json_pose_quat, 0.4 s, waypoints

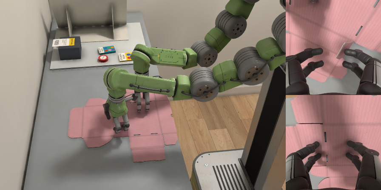R 537 -52 16, 1 0 -100, 0 100 0, 71, tips 18 -43 145, 18 43 145, -18 43 145, -18 -43 145. L 658 92 43, 5 -14 -99, -35 93 -15, 48, tips 18 32 130, 18 -32 131, -18 -32 131, -18 32 131. Base. Camera 668 1069 987, -9 -77 -63, -99 12 0
{"right": {"position": [0.537, -0.052, 0.016], "rotation": [0.003, 0.001, 1.000, 0.002], "gripper": 0.071, "thumb": [0.018, -0.043, 0.145], "index": [0.018, 0.043, 0.145], "middle": [-0.018, 0.043, 0.145], "ring": [-0.018, -0.043, 0.145]}, "left": {"position": [0.658, 0.092, 0.043], "rotation": [0.013, -0.179, 0.981, -0.072], "gripper": 0.048, "thumb": [0.018, 0.032, 0.130], "index": [0.018, -0.032, 0.131], "middle": [-0.018, -0.032, 0.131], "ring": [-0.018, 0.032, 0.131]}, "base": [0.000, 0.000, 0.000]}

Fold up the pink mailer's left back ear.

{"right": {"position": [0.535, -0.052, 0.008], "rotation": [0.000, -0.001, 1.000, 0.001], "thumb": [0.018, -0.044, 0.145], "index": [0.018, 0.044, 0.146], "middle": [-0.018, 0.044, 0.144], "ring": [-0.018, -0.038, 0.146]}, "left": {"position": [0.651, 0.060, 0.011], "rotation": [0.003, -0.048, 0.994, -0.098], "gripper": 0.047, "middle": [-0.018, -0.033, 0.131], "ring": [-0.018, 0.032, 0.130]}, "base": [0.000, 0.000, -0.001]}
